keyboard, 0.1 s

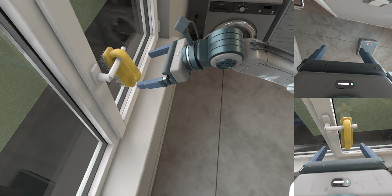R -34 380 356, -85 47 23, 26 0 96, 110. L -279 500 -924, 0 100 0, 18 0 98, 110. Camera 1788, -8 83 56, 100 10 0

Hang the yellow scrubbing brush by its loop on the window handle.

R> d6 r3 s10
